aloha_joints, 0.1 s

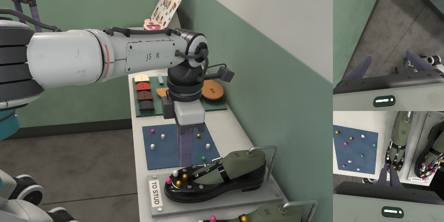R joints 37 115 -48 108 106 -76 40, 288 -558 87, 2 -2 -100, -65 -76 0, 10. L joints -43 123 35 78 116 -83 8, 484 471 139, 0 0 -100, 0 -100 0, 128. Torso joints 281. Camera -99 -832 522, 64 54 -55, 64 -76 0
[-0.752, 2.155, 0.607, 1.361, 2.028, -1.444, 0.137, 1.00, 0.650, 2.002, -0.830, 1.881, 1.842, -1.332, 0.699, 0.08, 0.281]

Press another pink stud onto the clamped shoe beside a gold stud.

[-0.752, 2.155, 0.606, 1.361, 2.028, -1.444, 0.137, 1.00, 0.643, 1.991, -0.854, 1.887, 1.825, -1.301, 0.708, 0.00, 0.281]
